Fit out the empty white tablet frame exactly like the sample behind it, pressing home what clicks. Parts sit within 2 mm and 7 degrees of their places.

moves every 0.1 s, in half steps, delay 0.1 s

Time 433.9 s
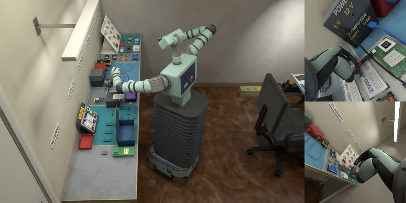C541 R520795787456583535422445531000t515530590i515549592m506537563e623742748 L402860703510600502600490499002t515473591i516455591m506462553e442803629

hold
hold
L501494499
L501494501
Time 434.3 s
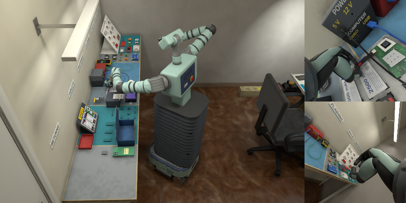C541 R520795787456583535422445531000t515530590i515549592m506537563e623742748 L402860703509600501600491499002t515473591i516455591m506462553e442803630

hold
hold
hold
hold
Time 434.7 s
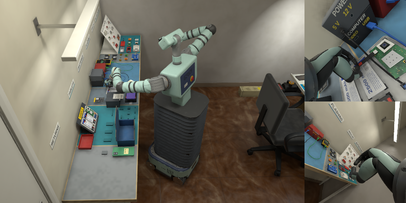C541 R520795787456583535422445531000t515530590i515549592m506537563e623742748 L402860703509600501600491499002t515473591i516455591m506462553e442803630

hold
L500496494500496500500
L500496492500494500500
hold
L502498496500498500500
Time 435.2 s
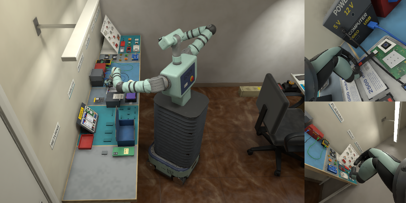C541 R520795787456583535422445531000t515530590i515549592m506537563e623742748 L402860703509600502600491501002t515473591i516455591m506462553e442803630

hold
L500498497
hold
hold
hold
